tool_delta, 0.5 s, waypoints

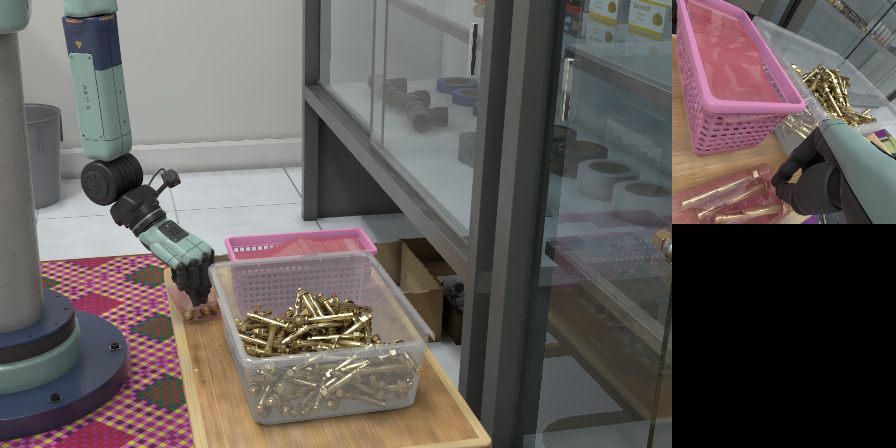R -206 670 1434, 17 98 2, 85 -14 -51, 0, tips 9 43 124, 18 48 124, 7 45 63, -10 43 56, -22 41 51. Camera 706, 1 35 94, 100 -2 0

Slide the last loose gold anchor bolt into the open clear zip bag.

R483466432500500500504t506484501i499517501m500499508r500498506l501498505
